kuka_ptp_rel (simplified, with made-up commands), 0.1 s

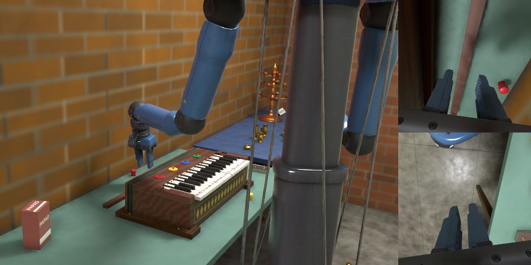R joints -10 -3 114 0 -112 24, 404 -159 186, 0 0 -100, 24 97 0, 15. L joints 36 15 75 10 -86 -66, 482 457 95, 17 -10 -98, 50 87 0, 36. Torso joints 785. Base. Camera -1137 321 677, 96 -4 -27, -3 -100 4

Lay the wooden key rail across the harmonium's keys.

L: PTP_REL {A1 -0.02, A2 0.17, A3 -1.59, A4 0.02, A5 1.41, A6 -0.23}
